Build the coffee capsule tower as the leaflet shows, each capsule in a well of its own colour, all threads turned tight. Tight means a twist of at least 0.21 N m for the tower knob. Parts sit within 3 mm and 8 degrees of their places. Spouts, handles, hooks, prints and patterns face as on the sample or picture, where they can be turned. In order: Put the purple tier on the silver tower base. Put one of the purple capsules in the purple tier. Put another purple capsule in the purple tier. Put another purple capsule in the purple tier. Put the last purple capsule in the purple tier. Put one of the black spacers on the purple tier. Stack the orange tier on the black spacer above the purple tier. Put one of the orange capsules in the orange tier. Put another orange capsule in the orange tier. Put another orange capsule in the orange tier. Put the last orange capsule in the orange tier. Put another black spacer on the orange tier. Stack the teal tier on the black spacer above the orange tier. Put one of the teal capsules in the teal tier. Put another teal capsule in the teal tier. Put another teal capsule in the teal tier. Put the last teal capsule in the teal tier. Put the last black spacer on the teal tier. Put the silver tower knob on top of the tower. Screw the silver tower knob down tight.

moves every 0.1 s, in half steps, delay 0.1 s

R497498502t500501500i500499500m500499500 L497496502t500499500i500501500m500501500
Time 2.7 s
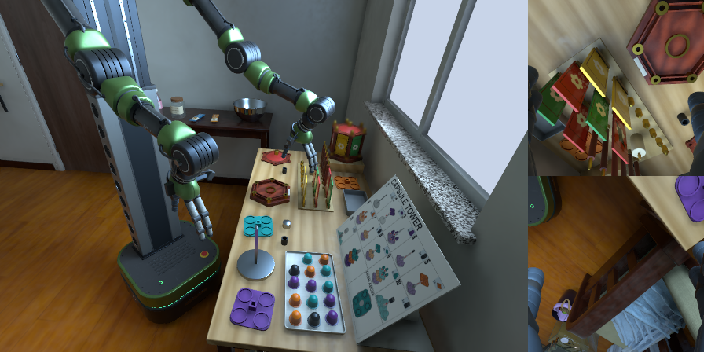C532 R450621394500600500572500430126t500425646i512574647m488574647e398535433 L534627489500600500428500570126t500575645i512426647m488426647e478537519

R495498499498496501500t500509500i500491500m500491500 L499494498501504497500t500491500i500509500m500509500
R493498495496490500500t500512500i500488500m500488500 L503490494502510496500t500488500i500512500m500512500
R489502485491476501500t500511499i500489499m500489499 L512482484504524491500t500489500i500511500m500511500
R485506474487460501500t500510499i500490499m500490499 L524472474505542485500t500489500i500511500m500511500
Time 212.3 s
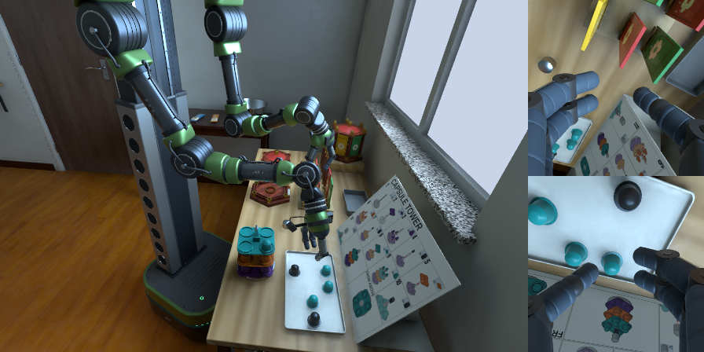C532 R540653398507600503467499594031t500476646i512523647m488523647e447595436 L554629482503599488596501527030t500524646i512477646m488477647e473606533

R554546499502472493500
R534538500501482496500
R513524500
hold
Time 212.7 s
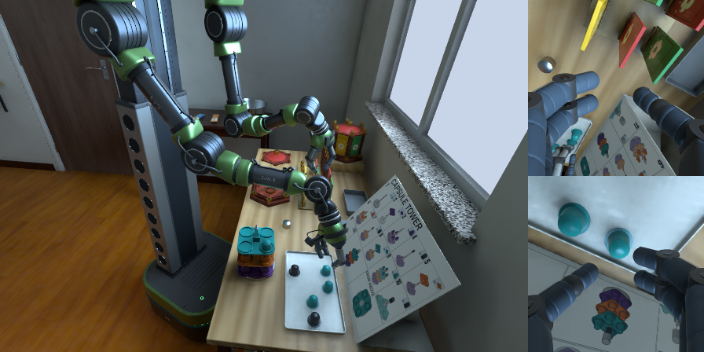C532 R551661397509599506450499587031t500476646i512523647m488523647e455590433 L555629482503599488596501527030t500524646i512477646m488477647e473606533

R500502500
hold
hold
hold
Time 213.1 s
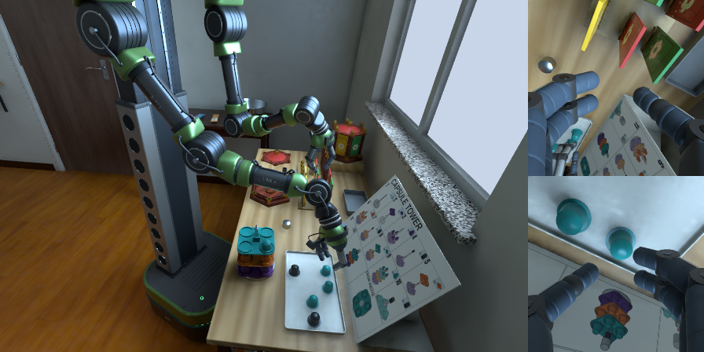C532 R552663397510599506449500586031t500476646i512523647m488523647e455590433 L554629482503599488596501527030t500524646i512477646m488477647e473606533

R496508501
R493520504
R493534504
R493544504499500498500
R495542504
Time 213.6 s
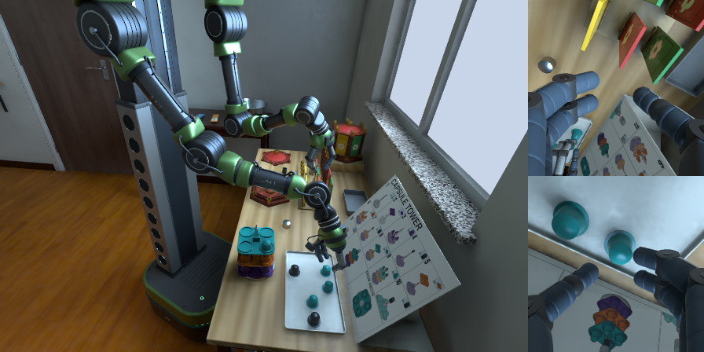C532 R551665398510599506449500586031t500476646i512523647m488523647e456590433 L554629482503599488596501527030t500524646i512477646m488477647e473606533

R495534504
R496520501
hold
hold
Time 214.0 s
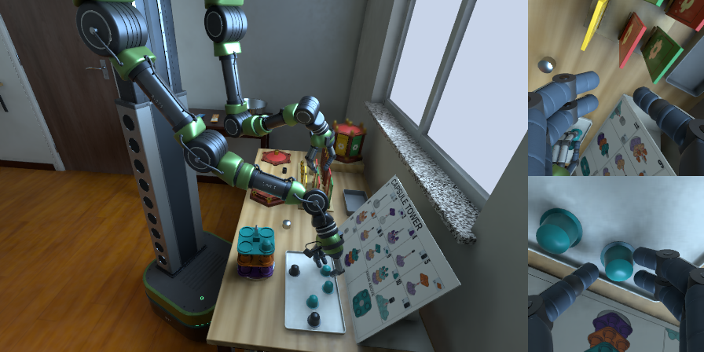C532 R551672398510599506449500586031t500476646i512523647m488523647e457589433 L555629482503599488596501527030t500524646i512477646m488477647e473606533

hold
R498498501t500504500i500496500m500495500
Rt500505500i500495500m500494500
Rt500505500i500495500m500494500
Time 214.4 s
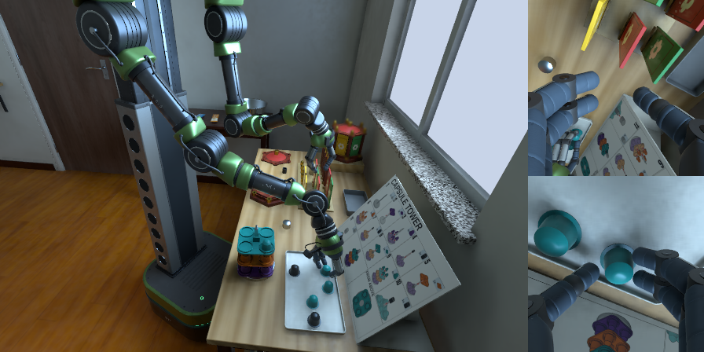C532 R551672398511599506449500586027t500478646i512522647m488521647e457589433 L554629482503599488596501527030t500524646i512477646m488477647e473606533

Rt500505500i500495500m500494500
Rt500503500i500495500m500494500
Rt500500499i500495500m500499499
Rt500503499i500499500m500497499
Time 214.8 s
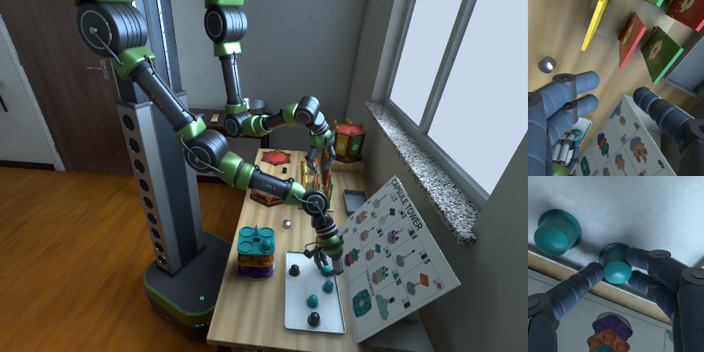C532 R551672398511599506449500586019t500481646i512517647m488517648e457589433 L554629482503599488596501527030t500524646i512477646m488477647e473606533

Rt500507498i500498499m500495498
R498496501i500499499
R498488501t500505499m500496499
R496474501i500498499
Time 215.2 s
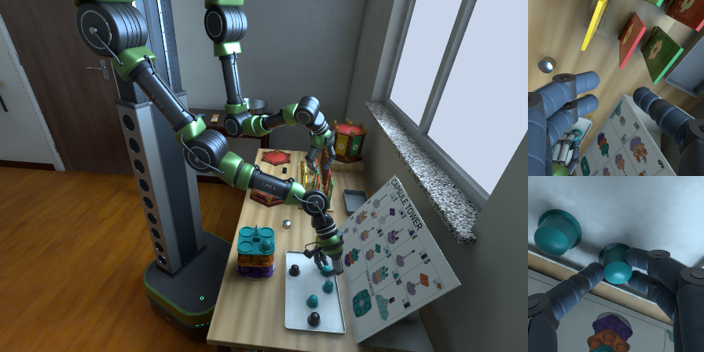C532 R551672398511599506449500586018t500482646i512517647m488517647e457589433 L555629482503599488596501527030t500524646i512477646m488477647e473606533

R485450501502502499500i500497499
R468430504503504501500
R441416507503506501500
R418412512504508501500m500495498
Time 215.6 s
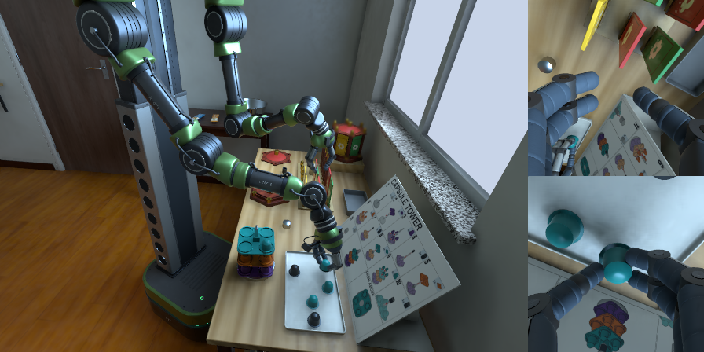C532 R548664398511599507450500587018t500482646i512517647m488517647e453591434 L555629482503599488596501527030t500524646i512477646m488477647e473606533

R404412517504510501500t500505498m500494498
R398412517504512501500i500496499
R396412515505512503500
R393414514505512503500
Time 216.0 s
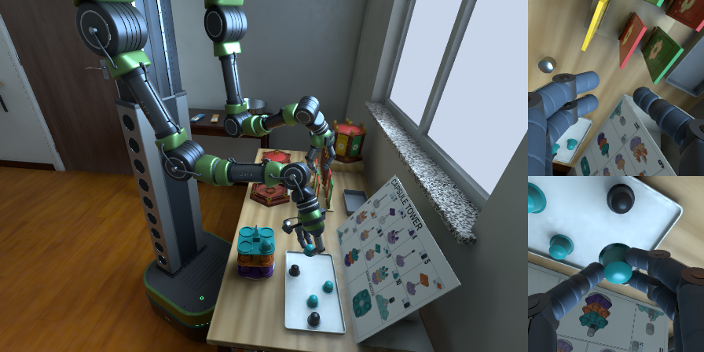C532 R533650401511599508455498589018t500482645i512516647m488517647e438600437 L554629482503599488596501527030t500524646i512477646m488477647e473606533

R392420523505512503500
R391426534504512501500
R392434548502512499500
R391442559500512500500
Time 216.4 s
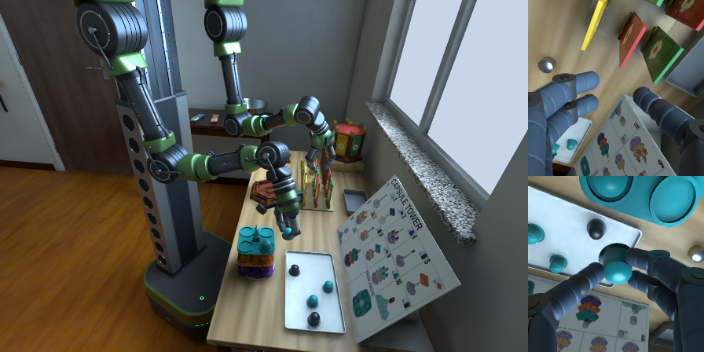C532 R516637405512599510461496592018t500482645i512516647m488517647e425604441 L554629482503599488596501527030t500524646i512477646m488477647e473606533

R387456560496514501500
R384472551494516502500
R392500529494518502500
R408524507495518504500
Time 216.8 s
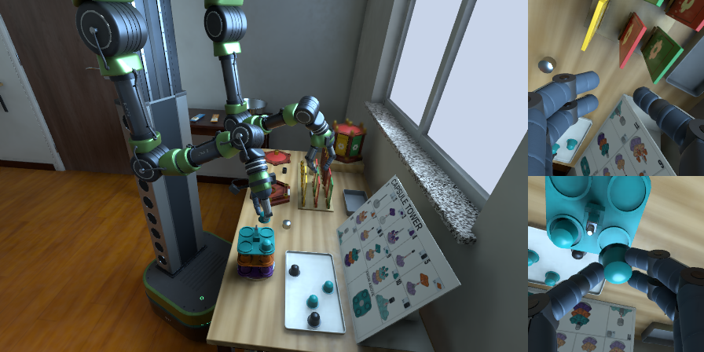C532 R498630414513599506469498595018t500482645i512516647m488517647e410607446 L554629482503599488596501527030t500524646i512477646m488477647e473606533

R435536494
R461536492497508503500
R482524495
R493512498
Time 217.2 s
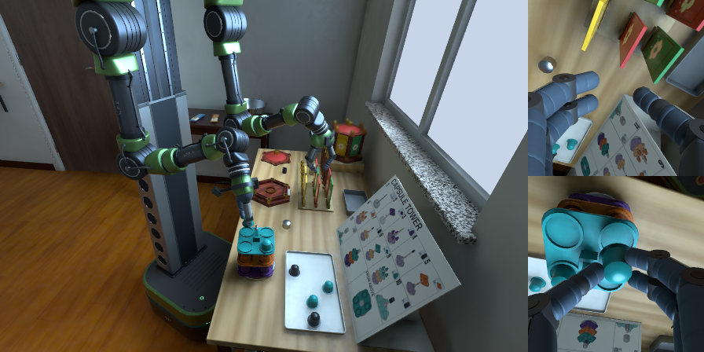C532 R488635413512599504475499597018t500482645i512516647m488517647e398607449 L554629482503599488596501527030t500524646i512477646m488477647e473606533

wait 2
R498500501
hold
R499504503
R497512503
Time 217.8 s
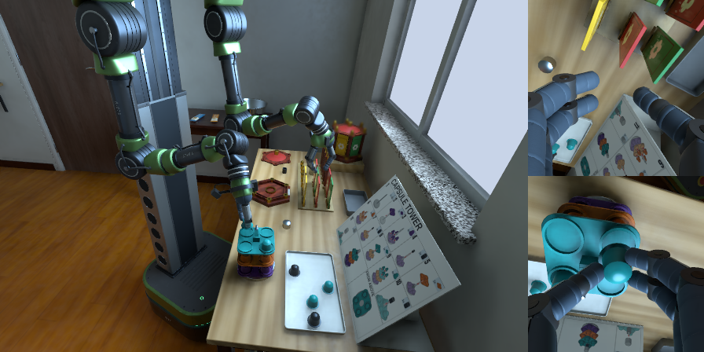C532 R487636413511599503476500597018t500482645i512516647m488517647e397607450 L554629482503599488596501527030t500524646i512477646m488477647e473606533

R497524503
R497534503
R497536503
R497532503
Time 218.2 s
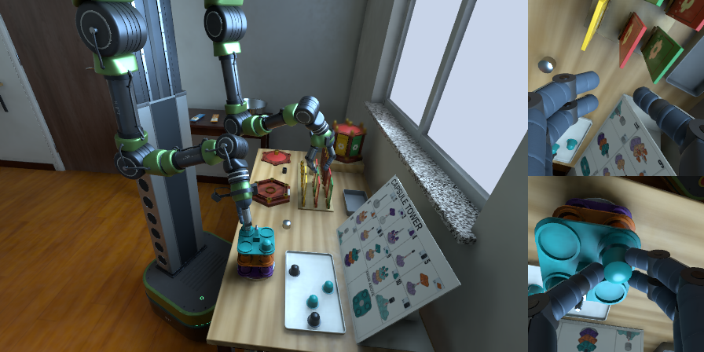C532 R487640413511599503476500597018t500482645i512516647m488517647e396607450 L554629482503599488596501527030t500524646i512477646m488477647e473606533

R499522503
hold
hold
hold
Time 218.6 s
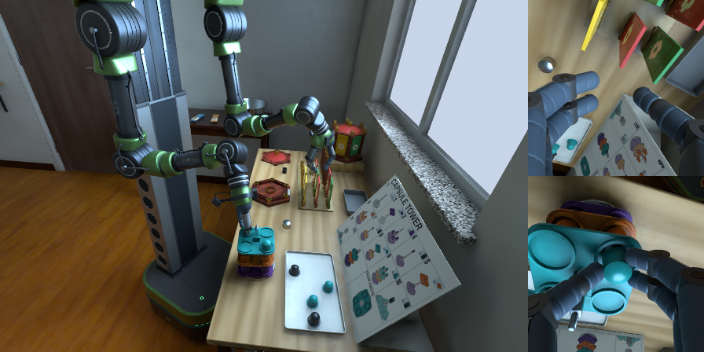C532 R487644413511599503476500597018t500482645i512516647m488517647e395607450 L554629482503599488596501527030t500524646i512477646m488477647e473606533

R498500501
hold
Rt500504499i500497499m500496499
Rt500501500i500499500m500499500
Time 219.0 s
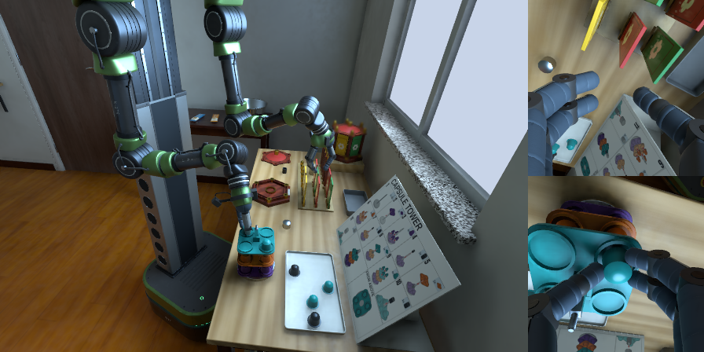C532 R487644413511599503476500597018t500482645i512516647m488517647e395607450 L554629482503599488596501527030t500524646i512477646m488477647e473606533

Rt500499500i500501500m500501500
Rt500498500i500502500m500502500
Rt500497500i500504500m500503500
Rt500496500i500505500m500504500
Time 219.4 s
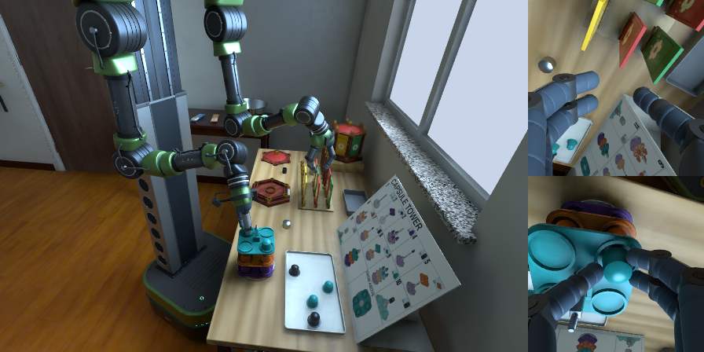C532 R487644413511599503476500597022t500480646i512518647m488519647e395607450 L554629482503599488596501527030t500524646i512477646m488477647e473606533

Rt500496500i500505500m500505500
Rm500503499
hold
hold
R498496501
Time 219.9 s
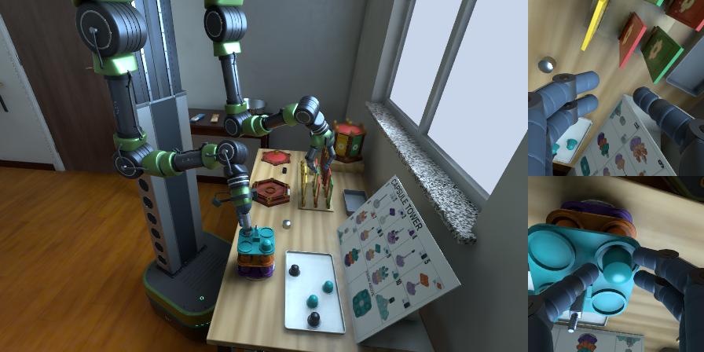C532 R487644413511599503476500597031t500476646i512523647m488523647e395607450 L554629482503599488596501527030t500524646i512477646m488477647e473606533

R498486501
R498472501
R503452495
R506436485500498500500
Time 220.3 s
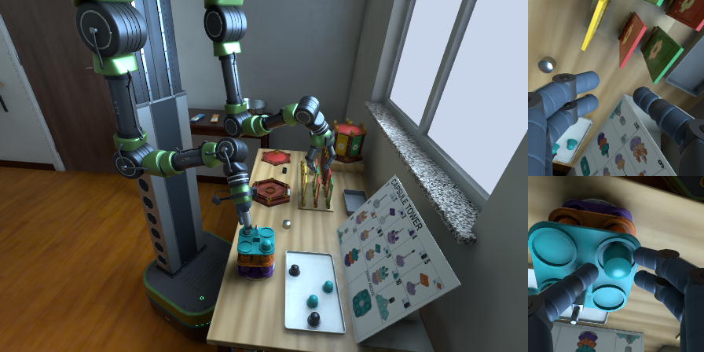C532 R487642413511599503476500597031t500475646i512523647m488523647e395607450 L554629482503599488596501527030t500524646i512477646m488477647e473606533

R518432465500494500500
R528440444501490502500
R545454424499486504500
R561470410500482506500
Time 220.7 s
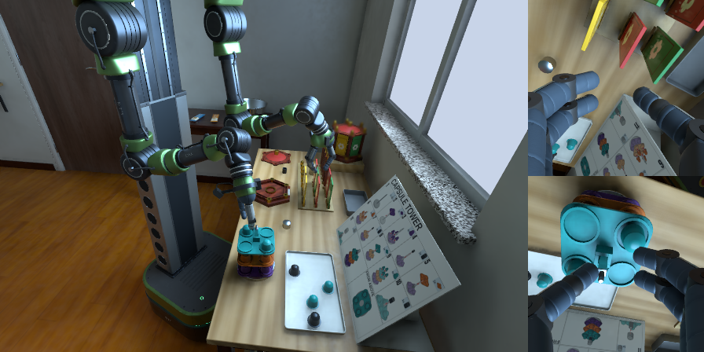C532 R490631407511599504473499596031t500475646i512523647m488523647e402607449 L554629482503599488596501527030t500524646i512477646m488477647e473606533

R579494407498478507500
R591520411497476505500
R598544419496476506500
R598560428495478504500
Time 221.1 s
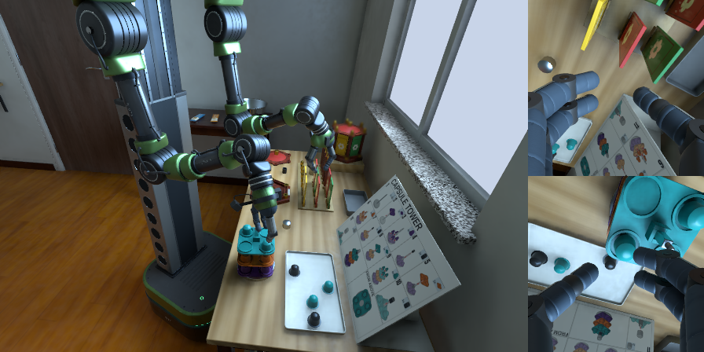C532 R503631392506600504461498592031t500475646i512523647m488523647e418606441 L555629482503599488596501527030t500524646i512477646m488477647e473606533

R596574435495478504500
R596582439495478504500
R594586442495478504500
R593586444495478504500
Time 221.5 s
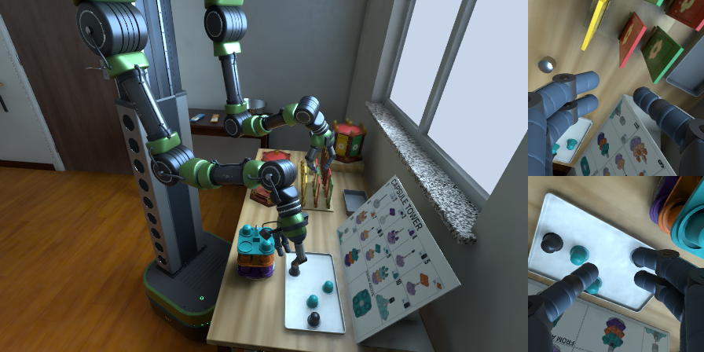C532 R519643381502600503450499586031t500475646i512523647m488523647e431602434 L554629482503599488596501527030t500524646i512477646m488477647e473606533

R587586450496478501500
R577580458496482501500
R554568472496486499500
R532550483497492499500
